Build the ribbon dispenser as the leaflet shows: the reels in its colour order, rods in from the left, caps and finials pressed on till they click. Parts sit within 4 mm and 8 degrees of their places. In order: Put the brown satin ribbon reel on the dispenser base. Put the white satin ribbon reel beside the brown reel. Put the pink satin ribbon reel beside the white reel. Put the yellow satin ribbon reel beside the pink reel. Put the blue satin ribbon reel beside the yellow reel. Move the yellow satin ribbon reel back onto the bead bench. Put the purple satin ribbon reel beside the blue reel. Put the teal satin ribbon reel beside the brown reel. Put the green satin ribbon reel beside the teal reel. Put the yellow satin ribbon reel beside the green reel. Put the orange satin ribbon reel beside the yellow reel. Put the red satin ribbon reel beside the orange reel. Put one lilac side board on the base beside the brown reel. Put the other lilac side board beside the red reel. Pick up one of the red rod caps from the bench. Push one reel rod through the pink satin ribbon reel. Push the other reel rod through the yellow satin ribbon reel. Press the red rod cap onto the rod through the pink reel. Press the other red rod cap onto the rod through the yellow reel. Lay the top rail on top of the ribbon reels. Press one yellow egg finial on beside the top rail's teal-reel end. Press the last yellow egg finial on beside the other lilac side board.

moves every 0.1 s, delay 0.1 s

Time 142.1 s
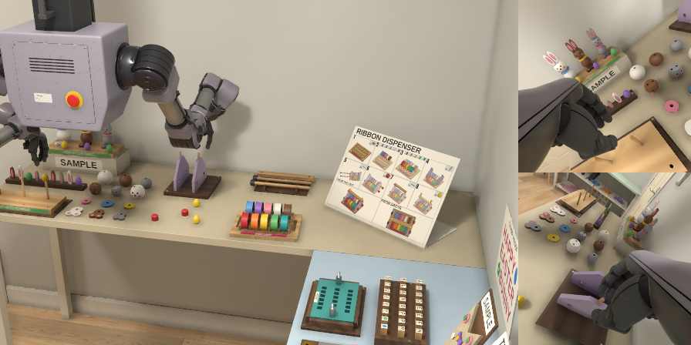C524 R447718808504600494404505526024t515527625i522566625m505567625r489540566l473537560e443678734 L310719773500600500480500402020t515470625i522435626m505436625r489460567l473463559e278682673

R493525506504495504500
R497516502502498501500
R499505501
hold
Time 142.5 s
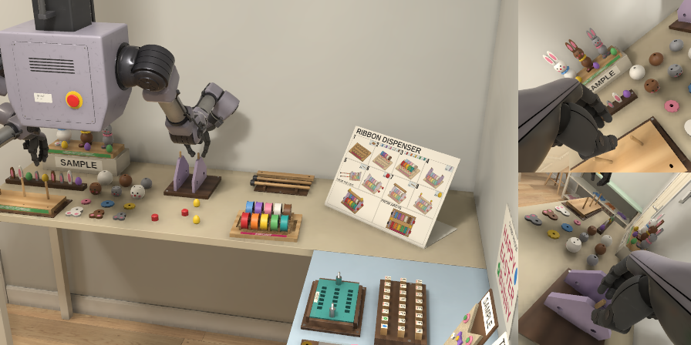C524 R443728812497600500401497517024t515527625i522566625m505567625r489540566l473537560e443676736 L310719773500600500480500402020t515470625i522435626m505436625r489460567l473463559e278682673

hold
R500508500
R500516500
R500519500
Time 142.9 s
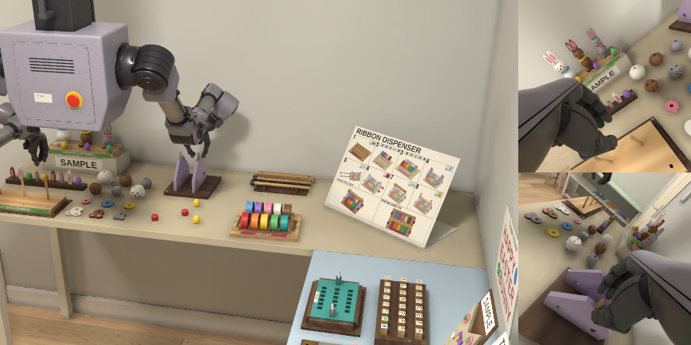C524 R443729812498600501401497517024t515527625i522566625m505567625r489540566l473537560e442676736 L310719773500600500480500402020t515470625i522435626m505436625r489460567l473463559e278682673

R501515500
R501509499
hold
R500501500
